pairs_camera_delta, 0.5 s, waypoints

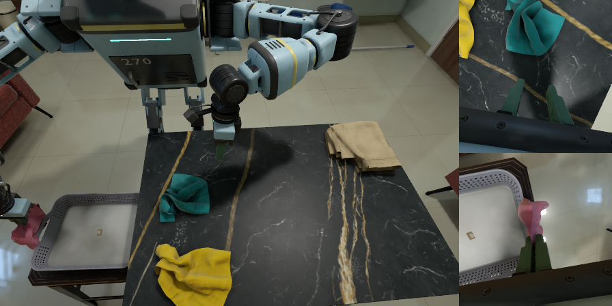R -666 218 769, -20 59 78, -98 -7 -20, 3. L -30 -9 682, -13 68 72, -8 -74 67, 37. Base. Camera 1471, 1 -58 -81

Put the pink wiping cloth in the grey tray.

R: position x=+108 y=+50 z=+85 rotation rx=-0.8 ry=-14.1 rz=+10.4 grip=-3 | base forward=+0 left=+0 turn_left=+0.0
